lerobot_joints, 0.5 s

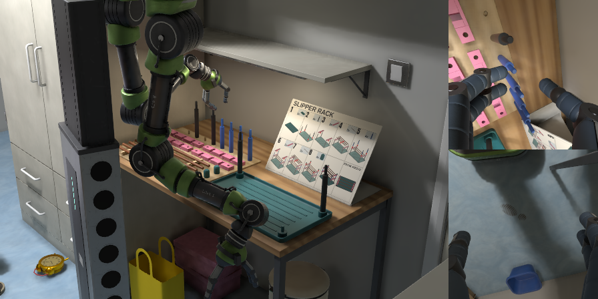R joints 53 -20 97 -31 -102 -52, 153 -406 -21, 0 0 -100, 100 0 0, 126, tips 0 -75 146, 12 74 147, -12 74 147. L joints 35 3 108 35 -60 134, 548 460 214, 37 9 -92, 93 -9 36, 38, tips 0 28 145, 12 -27 147, -12 -27 147. Torso joints 739. Base. Camera -502 -1652 1007, 42 82 -39, 89 -45 0
{"right_j1.pos": 52.6, "right_j2.pos": -19.8, "right_j3.pos": 97.0, "right_j4.pos": -31.4, "right_j5.pos": -102.2, "right_j6.pos": -52.3, "right_grip.pos": 100, "right_thumb_x.pos": 0.0, "right_thumb_y.pos": -74.9, "right_thumb_z.pos": 145.6, "right_index_x.pos": 11.5, "right_index_y.pos": 73.7, "right_index_z.pos": 146.7, "right_middle_x.pos": -11.5, "right_middle_y.pos": 73.7, "right_middle_z.pos": 146.7, "left_j1.pos": 35.2, "left_j2.pos": 2.9, "left_j3.pos": 108.1, "left_j4.pos": 35.3, "left_j5.pos": -59.6, "left_j6.pos": 134.4, "left_grip.pos": 30, "left_thumb_x.pos": 0.0, "left_thumb_y.pos": 28.1, "left_thumb_z.pos": 145.5, "left_index_x.pos": 11.5, "left_index_y.pos": -26.9, "left_index_z.pos": 147.1, "left_middle_x.pos": -11.5, "left_middle_y.pos": -27.0, "left_middle_z.pos": 146.7, "t1.pos": 738.6, "forward.pos": 0.0, "left.pos": 0.0, "turn_left.pos": 0.0}

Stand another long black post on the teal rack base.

{"right_j1.pos": 52.6, "right_j2.pos": -19.8, "right_j3.pos": 97.0, "right_j4.pos": -31.4, "right_j5.pos": -102.1, "right_j6.pos": -52.3, "right_grip.pos": 100, "right_thumb_x.pos": 0.0, "right_thumb_y.pos": -74.8, "right_thumb_z.pos": 145.6, "right_index_x.pos": 11.5, "right_index_y.pos": 73.6, "right_index_z.pos": 146.8, "right_middle_x.pos": -11.5, "right_middle_y.pos": 73.6, "right_middle_z.pos": 146.8, "left_j1.pos": 40.7, "left_j2.pos": 5.7, "left_j3.pos": 103.2, "left_j4.pos": 39.1, "left_j5.pos": -57.7, "left_j6.pos": 131.5, "left_grip.pos": 30, "left_thumb_x.pos": 0.0, "left_thumb_y.pos": 27.2, "left_thumb_z.pos": 145.4, "left_index_x.pos": 11.5, "left_index_y.pos": -26.1, "left_index_z.pos": 147.0, "left_middle_x.pos": -11.5, "left_middle_y.pos": -27.1, "left_middle_z.pos": 146.6, "t1.pos": 738.6, "forward.pos": 0.0, "left.pos": 0.0, "turn_left.pos": 0.0}
